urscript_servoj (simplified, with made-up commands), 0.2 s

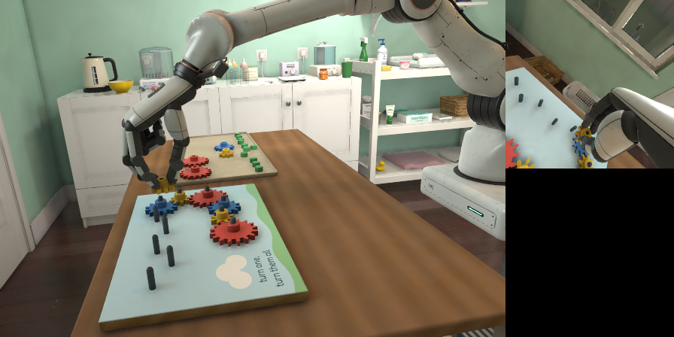R joints -1 41 62 -8 47 -21, 860 48 105, -1 -1 -100, 99 12 -2, 13, tips 22 48 176, 33 82 178, 8 82 177, -14 60 80, -31 60 72. Torso joints 358. Base. Camera 797 786 348, -15 -94 -31, -98 18 -5
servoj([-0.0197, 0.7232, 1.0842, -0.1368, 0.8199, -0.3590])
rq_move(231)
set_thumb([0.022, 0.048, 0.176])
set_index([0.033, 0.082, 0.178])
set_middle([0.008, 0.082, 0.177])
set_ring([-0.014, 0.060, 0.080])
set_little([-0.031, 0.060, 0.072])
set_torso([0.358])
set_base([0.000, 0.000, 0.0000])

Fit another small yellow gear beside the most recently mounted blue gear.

servoj([-0.0384, 0.7786, 1.0095, -0.1091, 0.8310, -0.3895])
rq_move(255)
set_thumb([0.023, 0.061, 0.172])
set_index([0.032, 0.075, 0.176])
set_middle([0.008, 0.076, 0.174])
set_ring([-0.015, 0.061, 0.079])
set_little([-0.030, 0.059, 0.072])
set_base([0.000, 0.000, 0.0002])
